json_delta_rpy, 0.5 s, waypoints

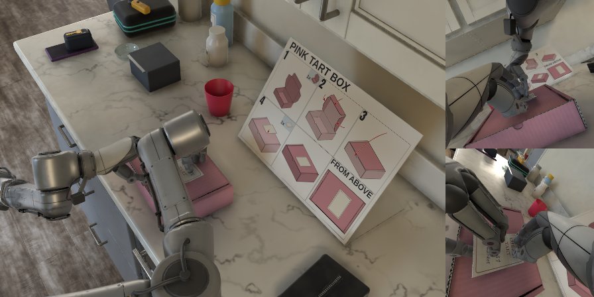R 701 -38 81, 1 0 -100, 67 74 1, 11, tips 16 37 134, 25 63 135, 6 64 135, -11 65 131. L 618 -30 98, 63 -32 -71, -73 7 -68, 19, tips 15 -31 134, 25 -66 135, 7 -66 135, -12 -67 131. Base. Camera 237 -742 976, 44 55 -71, 78 -62 0

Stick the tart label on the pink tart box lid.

{"right": {"position": {"x": -0.7, "y": -0.7, "z": -5.8}, "rotation": {"roll": 0.1, "pitch": 0.8, "yaw": 0.5}, "grip": 0.15, "thumb": {"thumb_x": 0.0, "thumb_y": -2.0, "thumb_z": 1.1}, "index": {"index_x": 0.9, "index_y": 4.0, "index_z": 1.0}, "middle": {"middle_x": 1.0, "middle_y": 2.0, "middle_z": 1.0}, "ring": {"ring_x": 0.0, "ring_y": -0.2, "ring_z": -0.1}}, "left": {"position": {"x": 1.0, "y": 0.1, "z": -0.8}, "rotation": {"roll": 0.0, "pitch": 0.1, "yaw": 0.0}, "grip": 0.16, "thumb": {"thumb_x": 1.0, "thumb_y": -3.0, "thumb_z": 0.0}, "index": {"index_x": 0.0, "index_y": -0.8, "index_z": 0.1}, "middle": {"middle_x": 0.0, "middle_y": -0.1, "middle_z": 0.0}, "ring": {"ring_x": 0.0, "ring_y": 0.1, "ring_z": 0.1}}, "base": {"forward": 0.2, "left": -0.3, "turn_left": 0.0}}
